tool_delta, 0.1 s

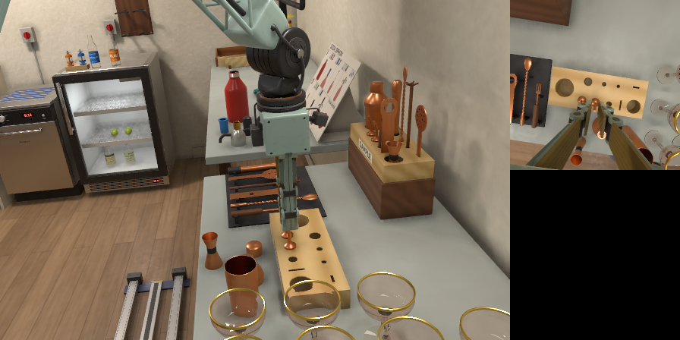R 29 493 808, 0 100 1, 9 1 -100, 16. Camera 613, -4 43 90, 100 8 0

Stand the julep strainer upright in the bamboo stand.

R497484478503498487500
